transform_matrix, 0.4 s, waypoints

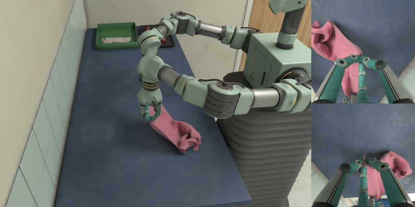R 571 -105 161, 7 0 -100, -69 72 -5, 2, tips 0 -4 148, 8 8 149, -9 7 147. L 582 96 161, 7 -1 -100, 76 65 4, 2, tips 0 1 146, 7 -7 146, -12 -11 147. Base. Camera 660 934 874, -10 -79 -61, -99 13 0
right matrix: -0.720 -0.690 0.068 0.571 -0.692 0.722 -0.002 -0.105 -0.048 -0.049 -0.998 0.161; gripper: 0.002; thumb: 0.000 -0.004 0.148; index: 0.008 0.008 0.149; middle: -0.009 0.007 0.147
left matrix: -0.644 0.762 0.066 0.582 0.763 0.646 -0.009 0.096 -0.049 0.045 -0.998 0.161; gripper: 0.002; thumb: 0.000 0.001 0.146; index: 0.007 -0.007 0.146; middle: -0.012 -0.011 0.147
base: 0.000 0.000 0.000

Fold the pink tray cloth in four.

right matrix: -0.772 -0.615 0.158 0.554 -0.626 0.780 -0.023 -0.117 -0.109 -0.117 -0.987 0.219; gripper: 0.023; thumb: 0.000 0.019 0.133; index: -0.021 -0.012 0.126; middle: 0.014 -0.008 0.129
left matrix: -0.582 0.798 0.159 0.580 0.806 0.592 -0.020 0.084 -0.110 0.117 -0.987 0.220; gripper: 0.016; thumb: 0.000 -0.018 0.134; index: -0.015 0.008 0.129; middle: 0.011 0.007 0.130
base: 0.000 0.001 0.000
